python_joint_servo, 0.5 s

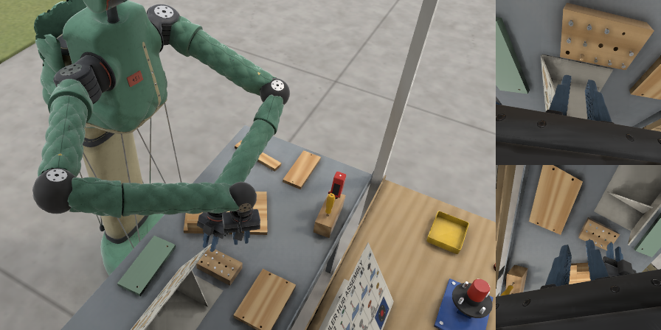R joints 102 54 -112 100 -85 77 95, 800 -361 334, 0 0 -100, -78 -62 0, 23. L joints 76 4 -102 90 76 -56 -3, 644 -318 136, -1 -36 -93, 100 -4 0, 23. Torso joints 851. Base. Camera 1258 -1174 1612, -34 62 -71, 87 49 2
right.servo_j([1.786, 0.951, -1.955, 1.742, -1.488, 1.342, 1.657])
right.gripper.move(0.023)
left.servo_j([1.321, 0.073, -1.786, 1.576, 1.325, -0.977, -0.057])
left.gripper.move(0.023)
torso.move(0.851)
base.move(0.000, 0.000, 0.000)

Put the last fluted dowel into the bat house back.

right.servo_j([1.788, 0.950, -1.955, 1.744, -1.490, 1.343, 1.661])
left.servo_j([1.289, 0.042, -1.798, 1.523, 1.291, -0.942, -0.034])
torso.move(0.850)
base.move(0.000, 0.000, -0.001)
